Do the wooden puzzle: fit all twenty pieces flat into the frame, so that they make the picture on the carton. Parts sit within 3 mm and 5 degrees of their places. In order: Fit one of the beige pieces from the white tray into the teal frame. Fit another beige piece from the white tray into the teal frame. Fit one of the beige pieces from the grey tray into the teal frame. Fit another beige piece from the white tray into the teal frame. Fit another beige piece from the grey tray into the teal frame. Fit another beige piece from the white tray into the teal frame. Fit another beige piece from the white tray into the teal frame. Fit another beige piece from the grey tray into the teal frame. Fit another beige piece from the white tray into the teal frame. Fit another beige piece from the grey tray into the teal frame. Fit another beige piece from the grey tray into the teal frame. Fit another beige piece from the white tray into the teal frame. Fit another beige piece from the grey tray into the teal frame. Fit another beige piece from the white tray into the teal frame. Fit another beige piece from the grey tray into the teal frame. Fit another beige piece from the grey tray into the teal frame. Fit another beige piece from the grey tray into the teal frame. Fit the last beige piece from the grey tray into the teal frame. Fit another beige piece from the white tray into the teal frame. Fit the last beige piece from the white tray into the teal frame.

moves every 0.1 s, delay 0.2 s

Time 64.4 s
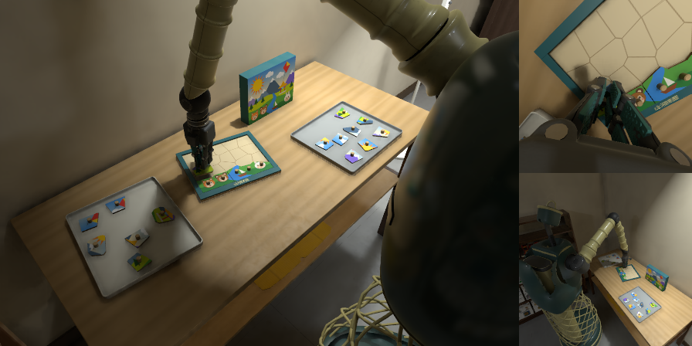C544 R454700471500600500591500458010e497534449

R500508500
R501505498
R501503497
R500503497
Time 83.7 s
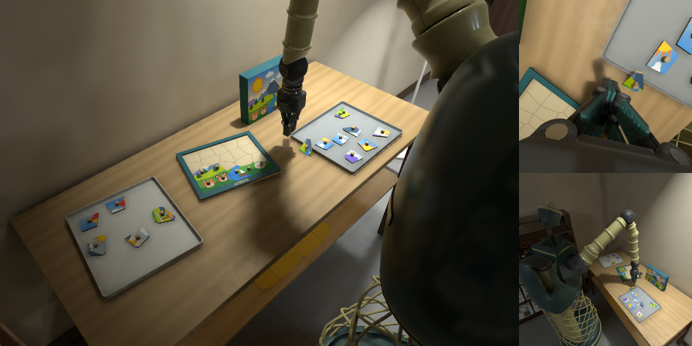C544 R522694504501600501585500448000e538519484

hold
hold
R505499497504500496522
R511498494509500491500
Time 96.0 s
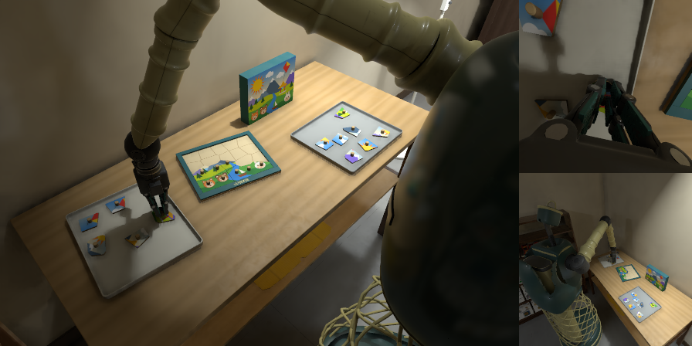C544 R426707428500600500590500544011e484544424

R506474505500499500500
R515475514500492500500
R525484524500483499500
R535490534500476499500
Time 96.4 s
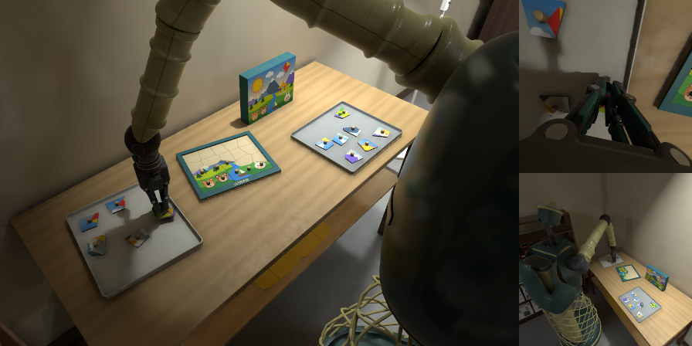C544 R428699430499600500589500546011e488536427

R541491541500470500500
R544492543500467500500e531485555
R545494542500467499500e532490554
R544498542500467499500
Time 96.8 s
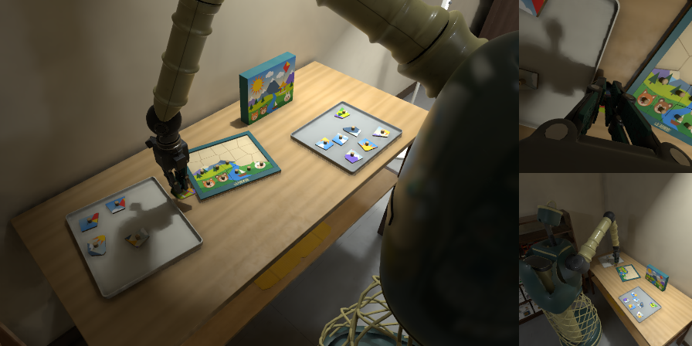C544 R444695446499600500565500576011e499529447

R544502542500467499500
R544504542500468500500
R544506541500469500500
R539508537500471500500
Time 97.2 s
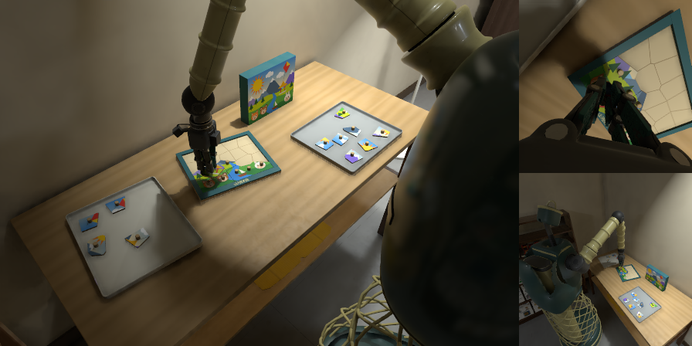C544 R463694464500600500520500598011e514527468

R532508531501475499500
R523507522501481499500
R516506514500488500500
R509504508500494500500
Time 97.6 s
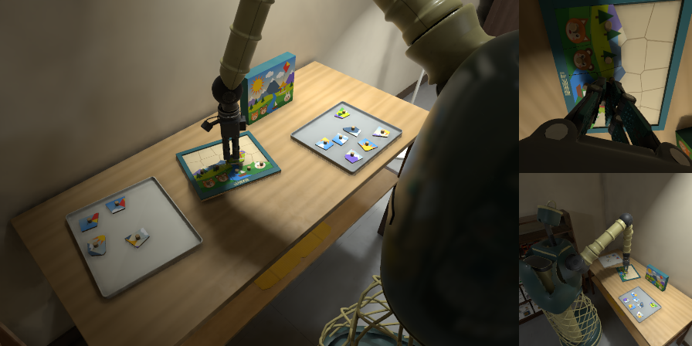C544 R479698480500600500479500598011e526530483

R504503504
R501502501501499499500
Re500501501
hold
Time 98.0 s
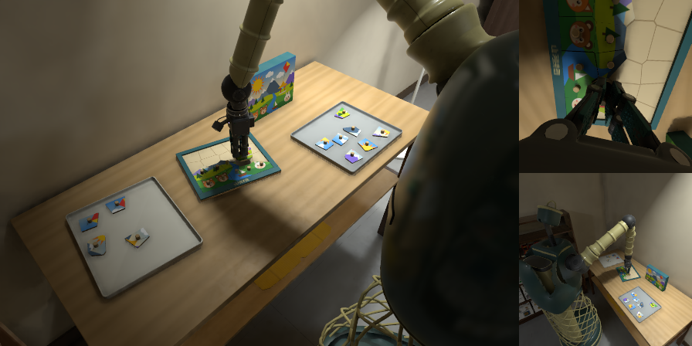C544 R482700483500600500470500596011e527531485

hold
R500505500
R500510500500501501500
R500510500
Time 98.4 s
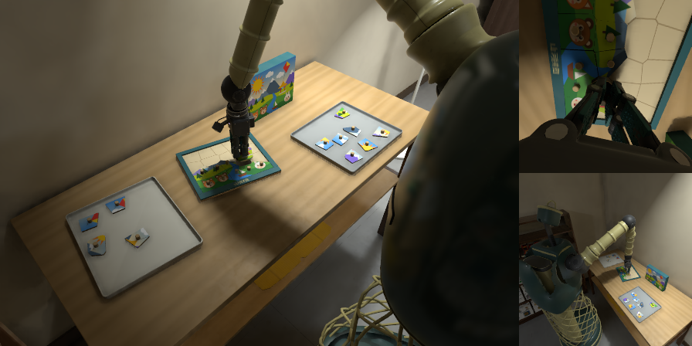C544 R482700483500600500470500595011e528531486

R500507500500500500500
R500505499
R500504498
R500503499
